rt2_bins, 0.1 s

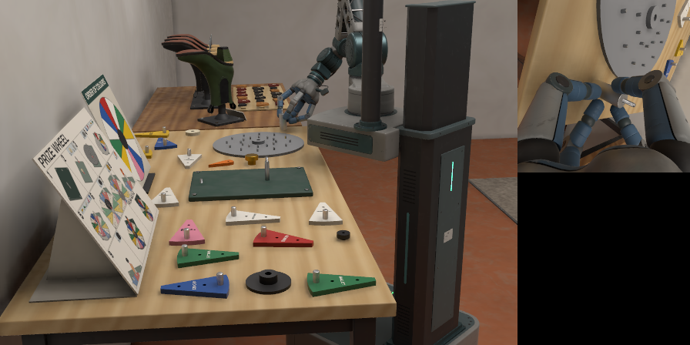R 460 -54 47, 17 68 -71, 81 32 50, 26, tips 0 -18 153, 28 0 157, 0 27 157, -12 0 151. Base. Camera -1088 1562 552, 69 -66 -30, -69 -72 -3

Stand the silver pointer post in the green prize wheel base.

0 128 128 127 128 128 128 237 128 128 128 128 128 128 128 128 128 128 128 128 128 128 128
